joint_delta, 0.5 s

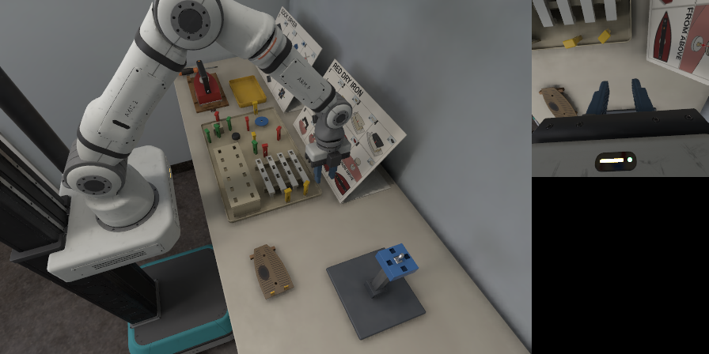R joints 5 38 101 -9 41 -90, 604 -74 158, 0 -10 -99, 100 2 -1, 34. Torso joints 569. Base. Camera 305 -519 811, 16 60 -78, 95 -31 -4

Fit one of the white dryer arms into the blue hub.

R391557522581425553500 B500500500
